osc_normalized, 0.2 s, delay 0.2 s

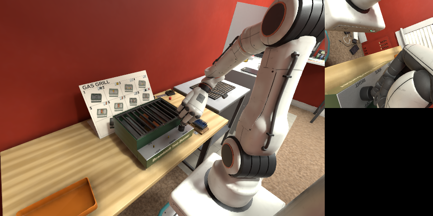R 372 -100 911, 36 23 -90, -49 87 2, 0, tips 30 63 114, 25 67 176, 9 62 106, -14 57 94, -31 56 85. Base. Camera 38 399 1401, 58 -58 -57, -67 -74 7

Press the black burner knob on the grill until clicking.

[-0.002, 0.003, -0.019, 0.000, 0.000, 0.000, 1.00, 0.000, 0.000, 0.000, 0.000, 0.000, 0.002, 0.000, 0.000, 0.000, 0.000, 0.000, 0.000, 0.000, 0.000, 0.000, 0.000, 0.000, 0.000]
